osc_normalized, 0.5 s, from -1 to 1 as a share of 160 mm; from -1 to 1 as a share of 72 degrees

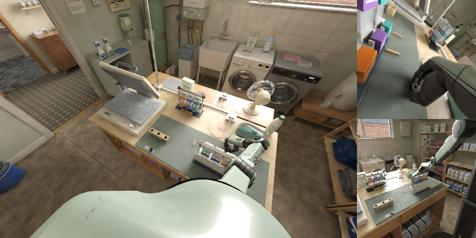R 687 -65 31, 0 0 -100, 39 92 0, 30, tips 20 30 148, 30 79 150, 8 79 149, -14 48 80. Base. Camera 95 40 944, 54 33 -78, 53 -85 0

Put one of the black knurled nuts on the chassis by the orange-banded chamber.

[0.000, -0.001, 0.009, 0.000, 0.000, 0.000, 0.85, -0.002, 0.011, 0.001, 0.000, -0.035, 0.000, 0.000, -0.031, 0.000, 0.000, 0.000, 0.000, 0.000, 0.000, 0.000]
